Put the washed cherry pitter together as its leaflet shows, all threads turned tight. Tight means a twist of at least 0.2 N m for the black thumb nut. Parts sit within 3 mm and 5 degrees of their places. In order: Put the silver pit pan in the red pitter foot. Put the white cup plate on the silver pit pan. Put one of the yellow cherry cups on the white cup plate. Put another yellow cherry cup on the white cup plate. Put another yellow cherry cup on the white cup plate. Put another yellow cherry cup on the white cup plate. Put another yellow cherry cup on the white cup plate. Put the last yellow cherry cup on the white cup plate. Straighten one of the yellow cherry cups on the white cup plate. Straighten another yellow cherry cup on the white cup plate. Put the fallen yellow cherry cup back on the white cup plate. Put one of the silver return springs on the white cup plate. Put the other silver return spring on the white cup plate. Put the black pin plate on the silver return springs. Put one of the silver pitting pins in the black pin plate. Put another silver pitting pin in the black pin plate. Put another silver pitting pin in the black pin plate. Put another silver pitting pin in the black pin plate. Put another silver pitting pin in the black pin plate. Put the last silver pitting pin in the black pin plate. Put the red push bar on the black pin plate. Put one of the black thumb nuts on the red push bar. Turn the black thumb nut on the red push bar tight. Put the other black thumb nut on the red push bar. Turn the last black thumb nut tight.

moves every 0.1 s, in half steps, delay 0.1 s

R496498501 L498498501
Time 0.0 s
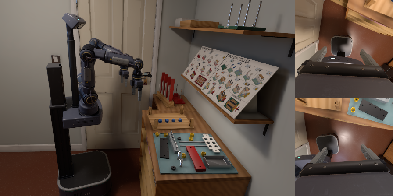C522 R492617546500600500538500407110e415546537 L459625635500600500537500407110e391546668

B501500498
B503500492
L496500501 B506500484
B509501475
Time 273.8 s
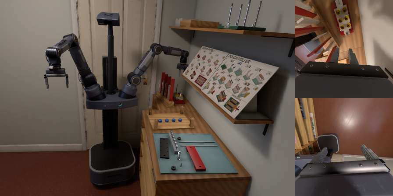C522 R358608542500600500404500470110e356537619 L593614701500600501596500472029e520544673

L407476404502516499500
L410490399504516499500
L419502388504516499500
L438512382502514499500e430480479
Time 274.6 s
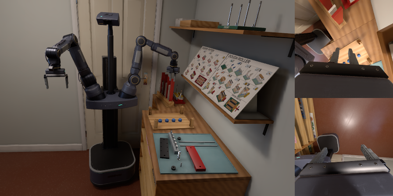C522 R358608542500600500405500470110e356537619 L568618653504600506587500451029e494533665

L494544372501512497500
L494544372501512497500
L495542369501512497500
L494542367501512497500
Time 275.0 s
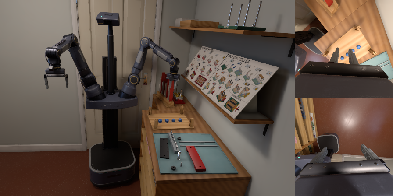C522 R358608542500600500404500470110e356537619 L566628625506600508583500444029e509538668

L492544368499512498500
L494544372499512498500e610562462
L494542372501512497500
L496542373501512497500
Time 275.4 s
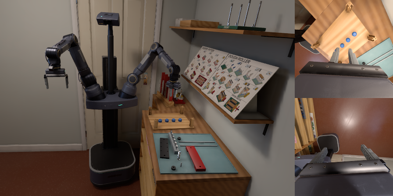C522 R358608542500600500404500470110e356537619 L565637598508599509577500436029e531550660

L493542370501514497500
L493542370501512497500
L494542372501512497500e538576391
L494544372501512497500e525582384
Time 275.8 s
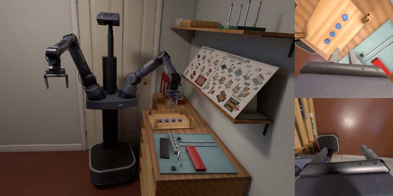C522 R358608542500600500404500470110e356537619 L563646569510599509571500429029e543565637

L494542373501512497500e505580382
L494542372501514497500e488584375
L495540377501514497500e471584381
L496538386501512497500e455586382
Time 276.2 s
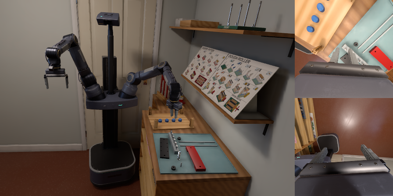C522 R358608542500600500405500470110e356537620 L562656542512599510564501423029e541583612

L498526417501508496500e457570413
L500516448499506496500
L503504478
L503500495
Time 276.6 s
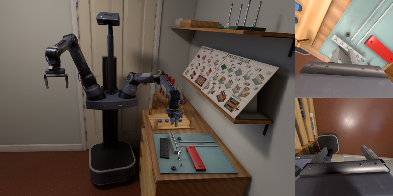C522 R358608542500600500405500470110e356537620 L561660529514598510561500420029e534594599

L501498502500500500500
hold
hold
hold
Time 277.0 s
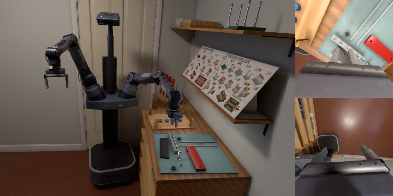C522 R358608542500600500404500470110e356537620 L561660529514598511561500420029e533594598

hold
L502498506
hold
L501498504
hold
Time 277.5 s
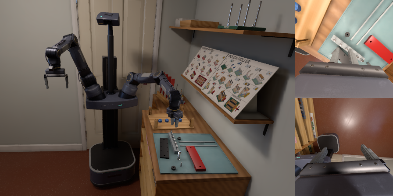C522 R358608542500600500404500470110e356537620 L562660529514598511561500420029e534594599

hold
B501500500
B507499500
B520496500
B534493500
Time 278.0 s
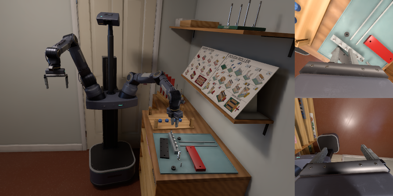C522 R358608541500600500404500470110e356537619 L562660528514599510561500420029e534594598

B546491500
B554489499
B560488499
B559488500
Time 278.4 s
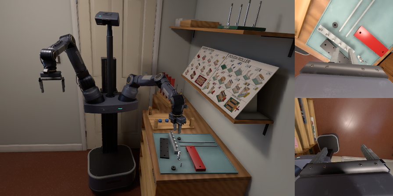C522 R361609516500600500404500471110e359537594 L564660503514598511560500420029e536594573

B557489500
B549490500
B540492500
B526495500
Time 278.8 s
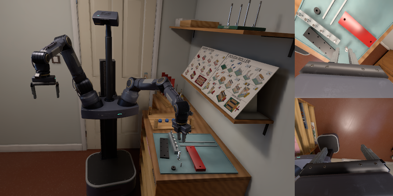C522 R363609496500600500404500470110e360537577 L566660483514598511561500420029e538594555

B513498499
hold
hold
hold
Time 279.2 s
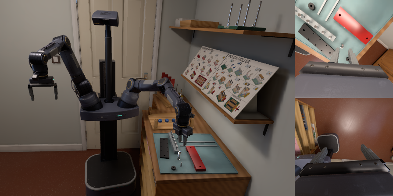C522 R363608493500600500404500471110e361537570 L566660479514598510560500420029e539593549

hold
hold
hold
hold
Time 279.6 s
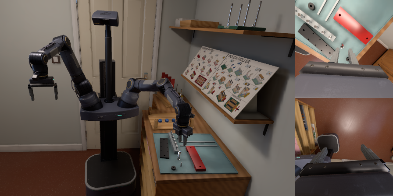C522 R363608492500600500404500471110e361537570 L566660478514598511560500420029e539594548

L499508504
L497522505
L496540506
L496550508
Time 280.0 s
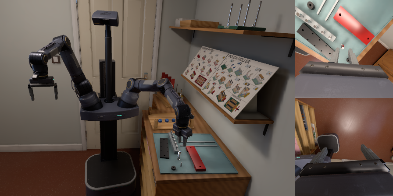C522 R363608492500600500404500471110e361537570 L566663479514598511560500420029e539594548

L496544508
L497528505
L497512503
hold
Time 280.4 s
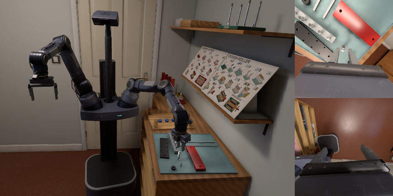C522 R363608492500600500404500471110e361537570 L566672480514598511560500420029e541597549

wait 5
L498498501
hold
hold
hold
L499516503
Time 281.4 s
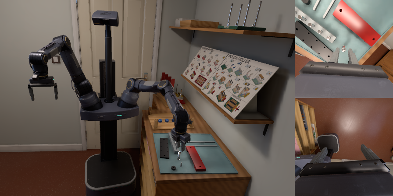C522 R363608492500600500404500471110e361537570 L565672480514598511560500420029e541597549

L499532503
L499540503
L499538503500500500480
L501524502
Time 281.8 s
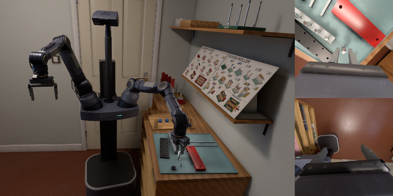C522 R363608492500600500404500471110e361537570 L565679480514598511560500420029e541601548

L501510502
hold
hold
hold
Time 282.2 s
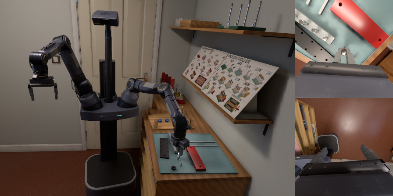C522 R363608492500600500404500471110e361537570 L565681480514598511560500420014e541602547

hold
L499498503500500500494
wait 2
L498480501
L499458503
L499426504e502468514
L500406513
